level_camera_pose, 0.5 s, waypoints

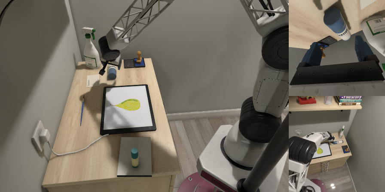R -187 594 1010, -8 82 56, -97 -20 15, 80. Camera 712, 0 64 77, 100 0 0
R453649502492582556403480515080

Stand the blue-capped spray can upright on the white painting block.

R450652511493576565400498492080
